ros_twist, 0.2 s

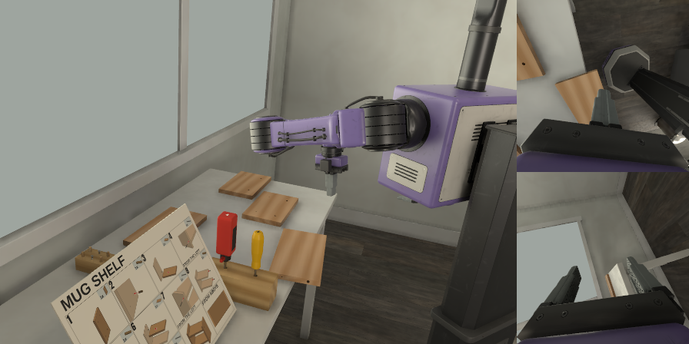R 505 -397 868, 97 0 -25, -25 0 -97, 84. L 417 48 941, -13 -5 -99, -93 -35 14, 0. Base. Camera -565 929 1458, 80 -49 -34, -49 -87 7

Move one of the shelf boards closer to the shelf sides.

right_twist: {linear: {x: 0.002, y: 0.004, z: 0.001}, angular: {x: 0.00, y: 0.00, z: 0.00}}
right_gripper: {position: 0.084}
left_twist: {linear: {x: -0.001, y: 0.002, z: 0.000}, angular: {x: 0.00, y: 0.00, z: 0.00}}
left_gripper: {position: 0.000}
cmd_vel: {linear: {x: 0.048, y: 0.001}, angular: {z: 0.12}}
